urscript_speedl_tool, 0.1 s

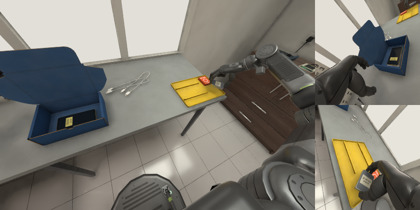R 396 378 481, 0 100 0, -90 0 44, 64, tips 15 7 125, 23 86 126, 6 85 125, -9 41 58, -21 41 53. L -492 282 136, 9 97 24, -34 26 -90, 65, tips 15 -7 124, 24 -87 125, 7 -87 125, -10 -41 67, -21 -39 60. Base. Head -24 40. Camera 447, 7 79 61, 100 -9 0

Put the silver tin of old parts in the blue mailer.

speedl(in_tool([0.131, 0.110, -0.114, 0.01, 0.01, 0.18]), a=5) # right
rq_move(124) # right
set_thumb([0.000, 0.000, 0.000]) # right
set_index([0.000, 0.000, 0.000]) # right
set_middle([0.000, 0.000, 0.000]) # right
set_ring([-0.010, 0.007, -0.014]) # right
set_little([-0.002, 0.009, -0.017]) # right
speedl(in_tool([0.000, 0.000, 0.000, 0.00, 0.00, 0.00]), a=5) # left
rq_move(81) # left
set_thumb([0.000, 0.000, 0.000]) # left
set_index([0.000, 0.000, 0.000]) # left
set_middle([0.000, 0.000, 0.000]) # left
set_ring([0.000, 0.000, 0.000]) # left
set_little([0.000, 0.000, 0.000]) # left
set_base([0.000, 0.000, 0.00])
set_head([0.00, 0.00])
